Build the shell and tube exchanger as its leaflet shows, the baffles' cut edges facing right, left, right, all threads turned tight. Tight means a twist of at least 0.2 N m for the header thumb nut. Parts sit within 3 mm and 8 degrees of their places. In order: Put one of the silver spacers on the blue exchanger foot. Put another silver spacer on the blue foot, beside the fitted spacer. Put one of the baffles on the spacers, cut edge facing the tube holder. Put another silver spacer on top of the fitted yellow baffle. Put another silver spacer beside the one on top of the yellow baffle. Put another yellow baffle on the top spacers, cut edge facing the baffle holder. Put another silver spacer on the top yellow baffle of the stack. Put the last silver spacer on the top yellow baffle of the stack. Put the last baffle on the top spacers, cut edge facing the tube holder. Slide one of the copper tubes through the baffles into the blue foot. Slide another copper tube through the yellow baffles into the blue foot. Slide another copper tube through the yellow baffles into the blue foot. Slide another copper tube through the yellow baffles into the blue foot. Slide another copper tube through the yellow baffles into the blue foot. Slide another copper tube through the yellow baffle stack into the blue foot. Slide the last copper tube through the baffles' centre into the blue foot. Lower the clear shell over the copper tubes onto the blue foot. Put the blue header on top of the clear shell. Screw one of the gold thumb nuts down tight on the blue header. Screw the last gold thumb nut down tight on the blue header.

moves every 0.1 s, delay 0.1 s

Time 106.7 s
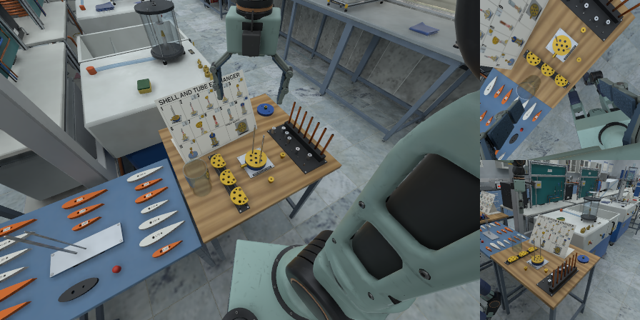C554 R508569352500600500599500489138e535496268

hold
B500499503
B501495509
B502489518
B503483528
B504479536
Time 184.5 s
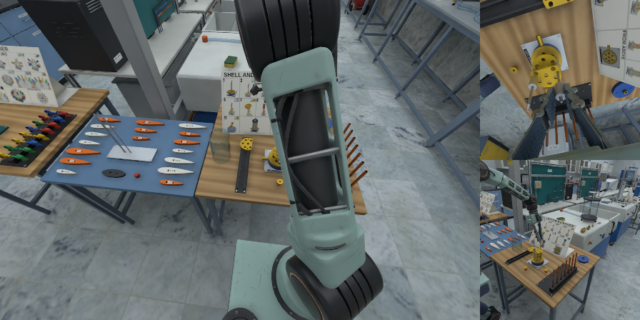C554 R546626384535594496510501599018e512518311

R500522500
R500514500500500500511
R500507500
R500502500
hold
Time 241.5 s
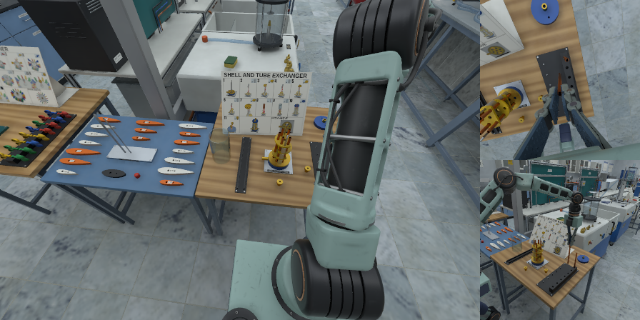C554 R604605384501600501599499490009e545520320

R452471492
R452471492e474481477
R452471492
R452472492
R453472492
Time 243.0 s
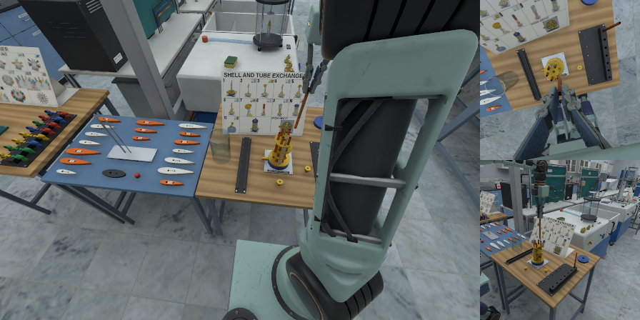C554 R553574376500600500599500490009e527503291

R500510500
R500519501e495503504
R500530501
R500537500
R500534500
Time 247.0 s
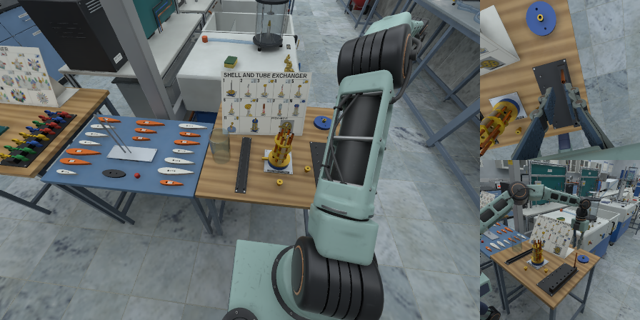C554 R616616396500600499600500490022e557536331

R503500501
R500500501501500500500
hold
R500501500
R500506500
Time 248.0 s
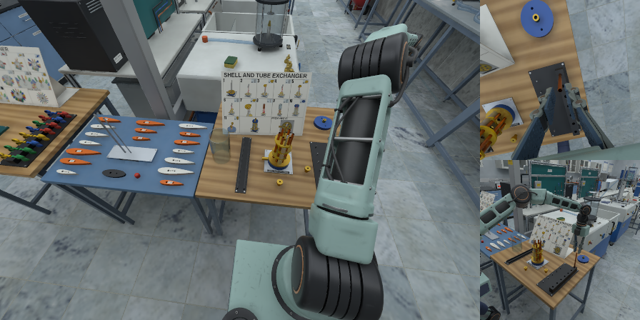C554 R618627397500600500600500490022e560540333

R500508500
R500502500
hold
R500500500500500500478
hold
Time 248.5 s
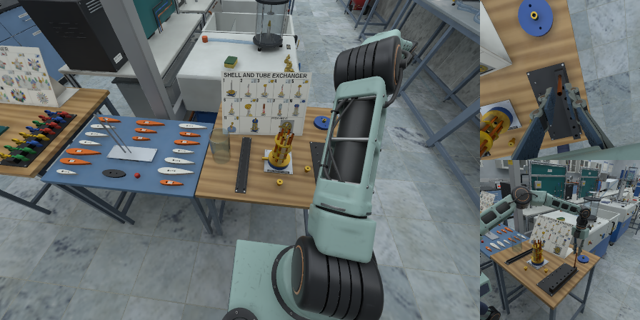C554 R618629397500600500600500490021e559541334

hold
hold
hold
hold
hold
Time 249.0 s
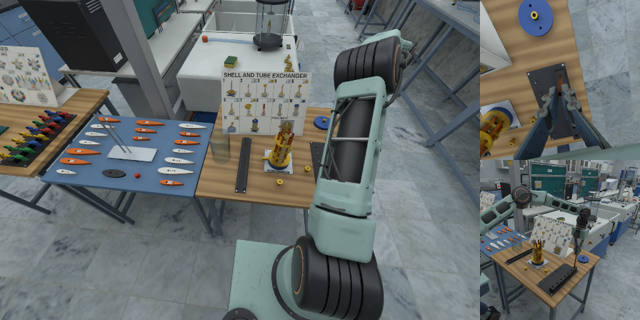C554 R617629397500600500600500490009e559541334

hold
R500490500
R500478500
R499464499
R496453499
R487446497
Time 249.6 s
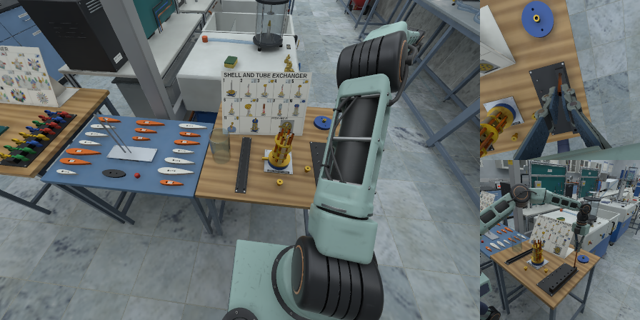C554 R617617397500600500600500490009e559536330

R476447493
R463455490
R452463487e464469480
R446472485e460471477
R443478484
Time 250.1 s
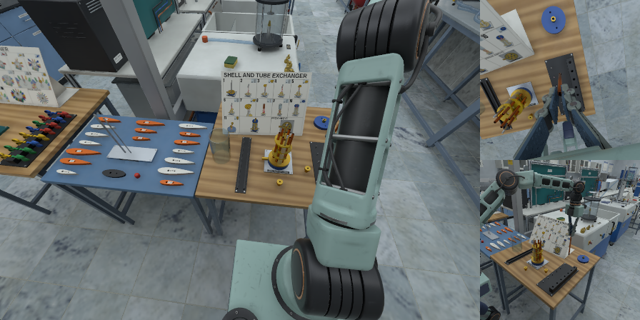C554 R602594392501600501600500490009e547523322

R442481484
R442480484
R442480484
R443481484
R446482485
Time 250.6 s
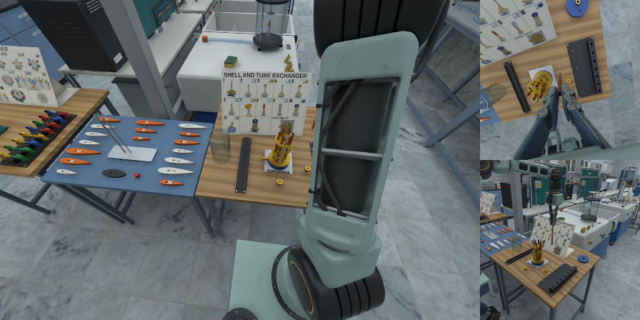C554 R567581382501600501599499490009e529506300

R452484487
R463488490
R476492494e493497490
R488496497
hold
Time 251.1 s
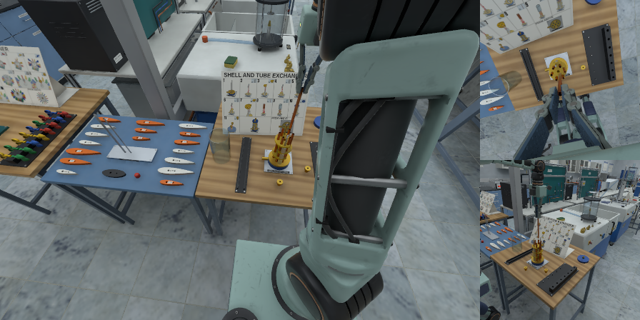C554 R547574376500600500600500490009e525502291

hold
hold
R499509501
R499520501
R500531501
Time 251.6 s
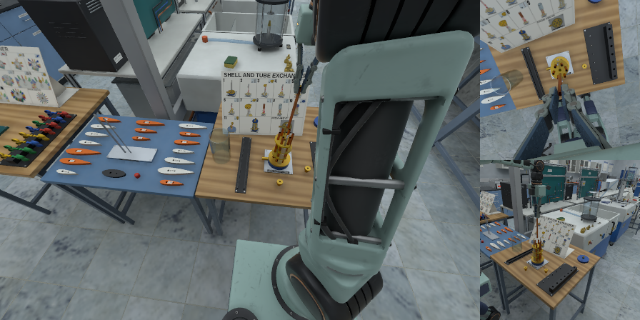C554 R547577376500600500600500490009e525503291

R501537500
R501534500
R500529500
R500532500
R500538500
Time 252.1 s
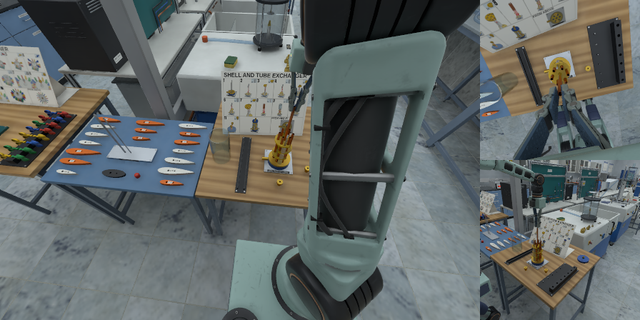C554 R547595376500600500600500490009e524505295

R500544500
R500544500e492510515
R500538500
R500529500
R500521500
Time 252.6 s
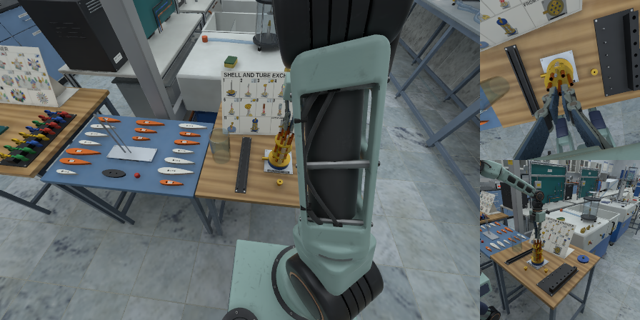C554 R547617376500600500600500490009e520509302

R500516499
R500508500
hold
hold
R500500500500500500510
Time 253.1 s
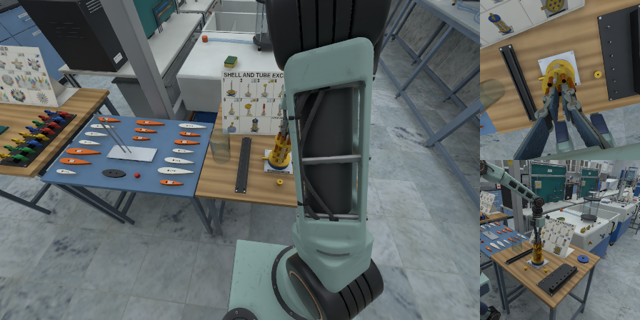C554 R547623376500600500600500490009e520510304

R500500499500500500505
hold
R500500500
R500499501
R500492500
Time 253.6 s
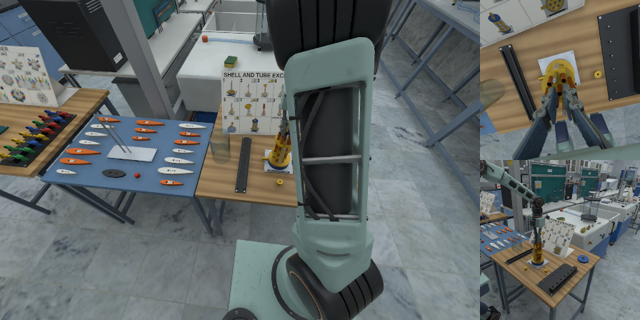C554 R547623376500600500600500490014e520510304

R498484500
R490479501
R479480502500500500540
R464492504500500500540
R453504506500500500540
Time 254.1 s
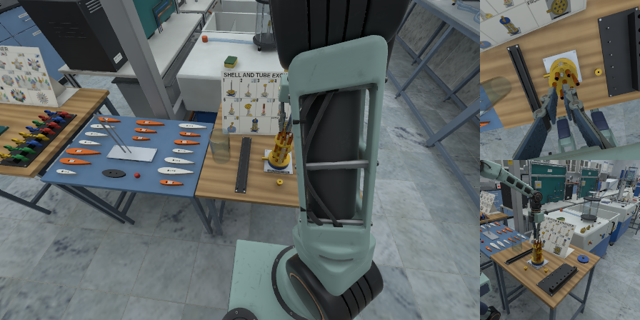C554 R540614377500600500599500490017e518508299

R447510507500500500540e476508502
R445511507500500500540
R444511506500500500540
R445511506500500500540
R445511506500500500536
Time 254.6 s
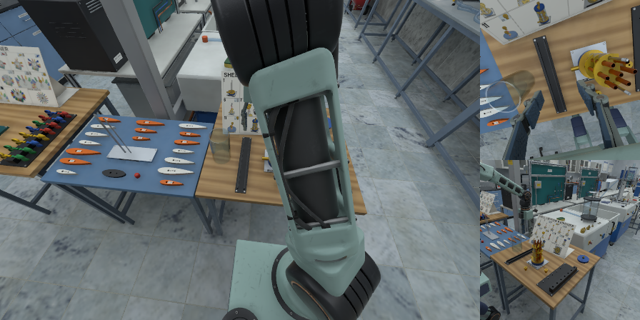C554 R511620380501600500599499490083e505514301

R445511506
R449510506
R457508505e480515503
R468506504
R478504502
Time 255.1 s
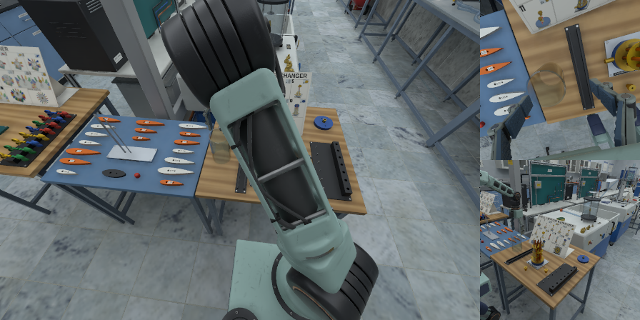C554 R486624383502600500599498490112e496520303

R490502501
hold
hold
hold
R500506500
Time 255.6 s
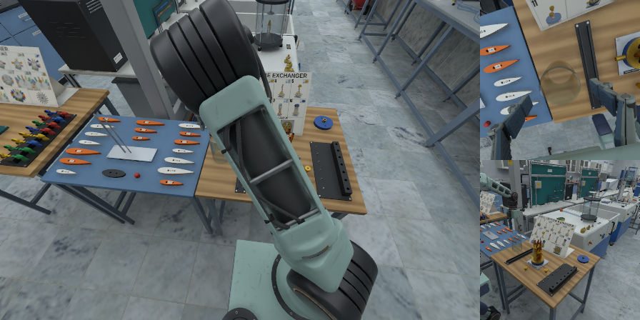C554 R480626383501600500599499490112e493522303

R500513500
R500521500
R501524500
R500522500
R500515500
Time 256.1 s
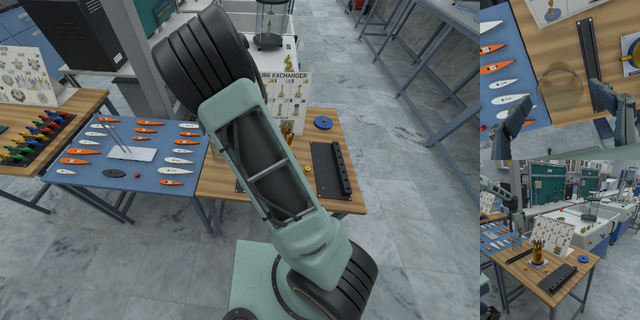C554 R480635383501600500599499490112e491526306

R500508500
hold
hold
R500499500500500500467
hold
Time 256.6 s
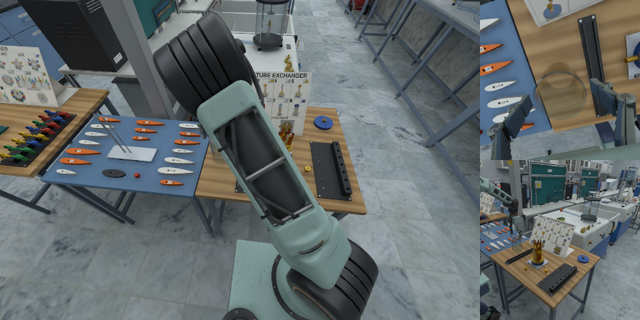C554 R480638383501600500600499490112e491527306

hold
hold
hold
hold
hold
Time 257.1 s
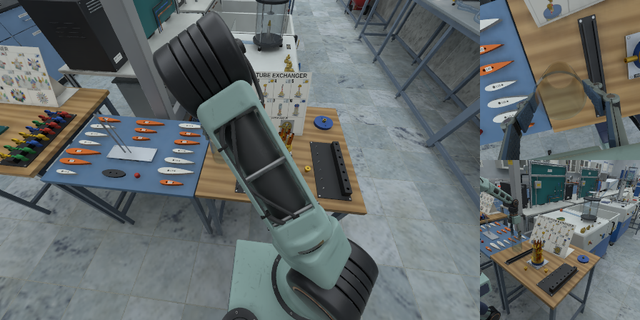C554 R480638383501600500600499490089e491527306

hold
R501491500
R501479500
R503464500
R507453499e509483487
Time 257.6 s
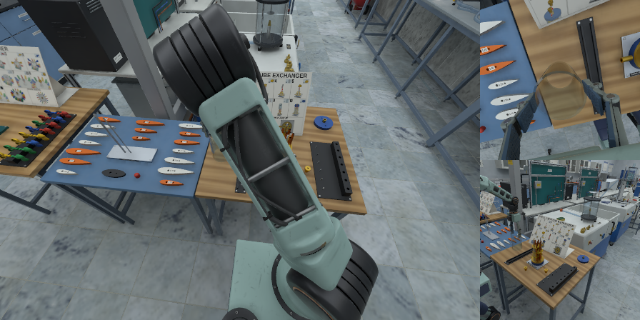C554 R480629383501600500599499490089e493523304

R516446498e514480485
R524446497e519479486
R534450496e523479487
R542455496e524480488
R549463495e525482489
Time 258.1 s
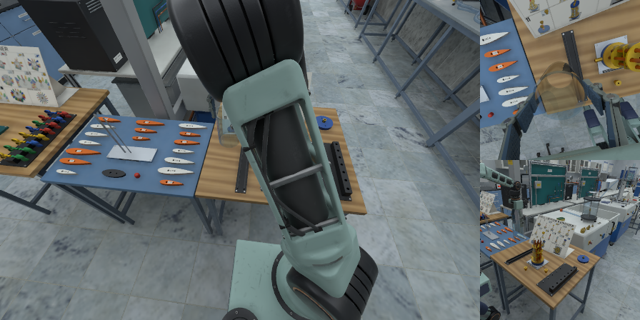C554 R496601382501600501600499490089e504512296

R553469494e525485490
R555472493e524487491
R555474493e523489492
R556475494e522491494
R555475493e520493496
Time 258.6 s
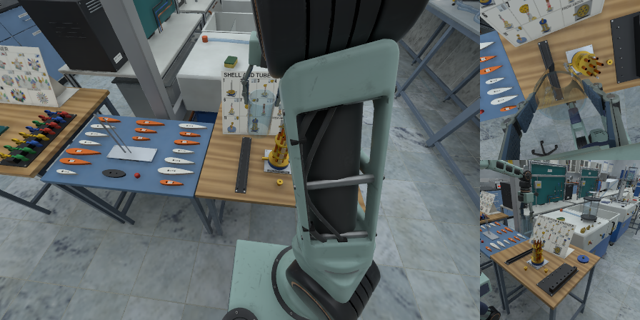C554 R526586378500600500600500490089e518504291

R552477494e517495497
R545482495e514497499
R531496496e508499501
R517508498
R505509500
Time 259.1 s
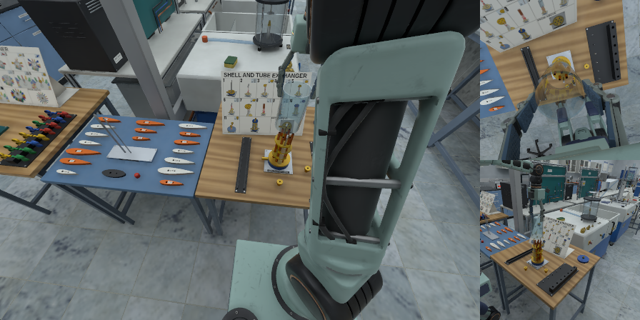C554 R546581376500600500599500490089e524503291

hold
hold
hold
R500507500
R500516500
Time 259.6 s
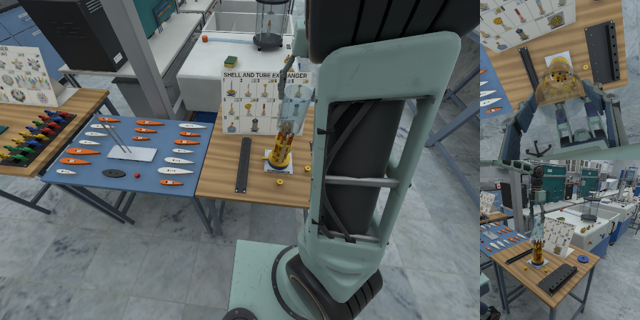C554 R547583376501600500599499490089e524503292

R500525500
R500529500
R500526500
R500519500
R500509499
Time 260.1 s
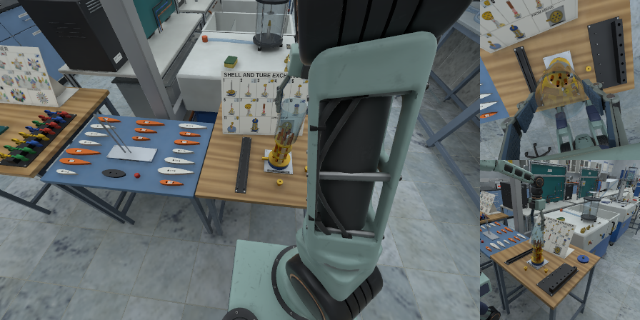C554 R547596376501600500599499490089e523504294

hold
hold
hold
hold
R500501500
R500504500
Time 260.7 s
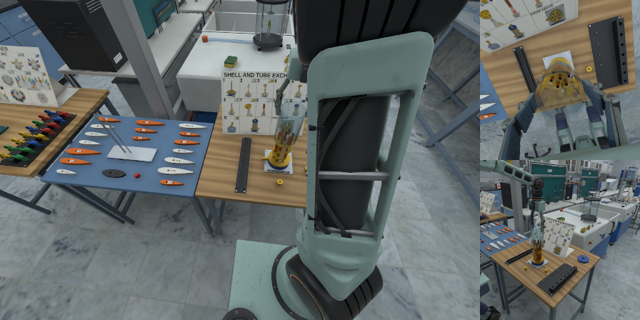C554 R547597376501600500599499490089e523504294

R500505500
R501504500
R501504500
R500504500
hold
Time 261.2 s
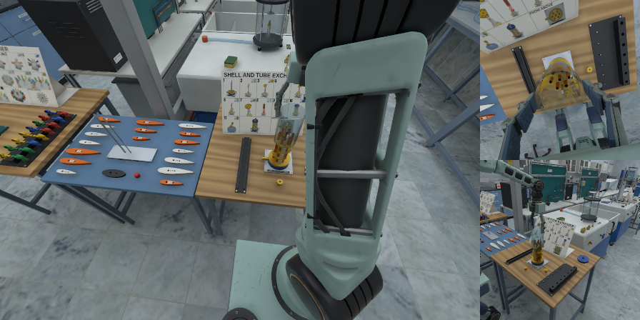C554 R547600376501600500599499490089e523505295

hold
hold
R500508500
R500517500
R500525500
R500530500e493507512
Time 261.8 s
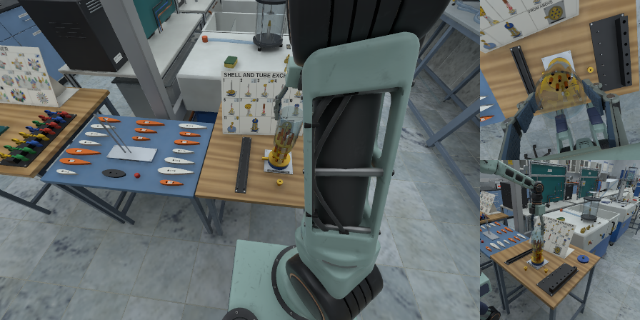C554 R547605376501600500599499490089e522506297

R500533500
R500533500
R500530500
R500527499
R500520499
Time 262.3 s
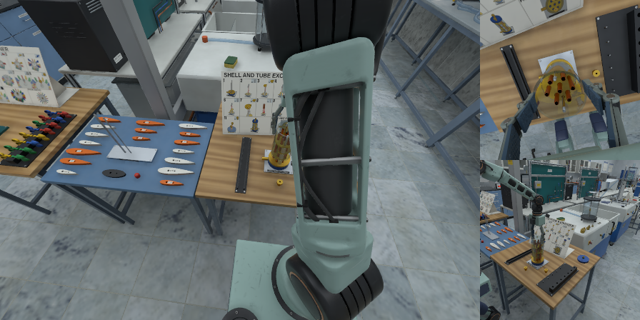C554 R547623376501600500599499490089e519511305

R500514500500500500521
R500507500
hold
hold
hold
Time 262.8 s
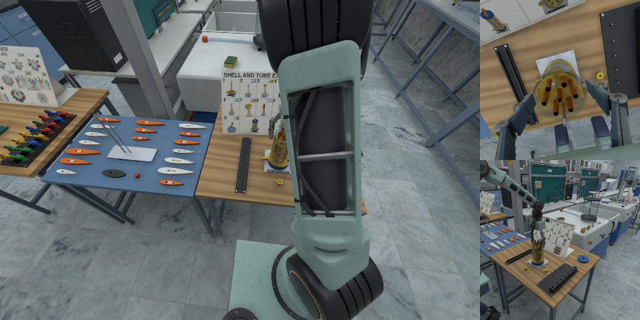C554 R547629376501600500599499490110e519512307

hold
hold
hold
R500491500
R501481501
R505473504502501500500
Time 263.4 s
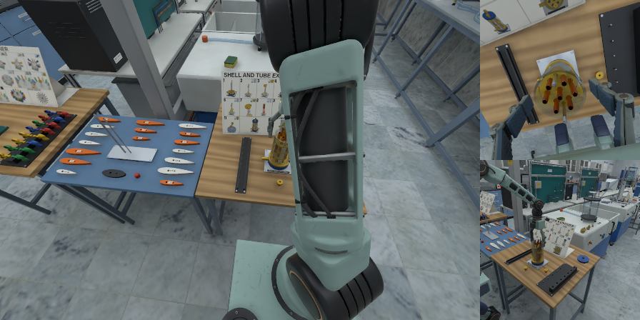C554 R547625376501600500600499490110e519511305

R511472510503502500511
R523485521504502500500
R535501533505502499500e508515524
R540512538505502499500e510522533
R543513540505502499500
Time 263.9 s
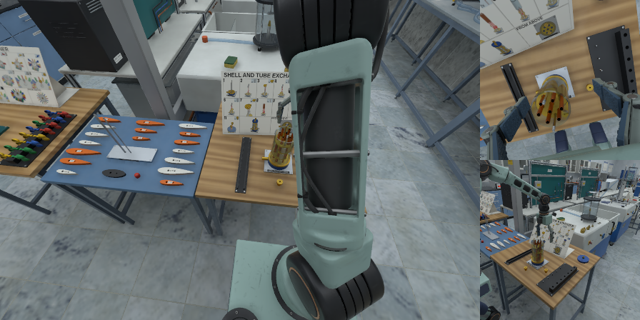C554 R561619389502600507599499486121e524515312

R544513540506502499500
R544513540507503499500
R543513540507503499500
R544513541506502499500
R544514541506502499500
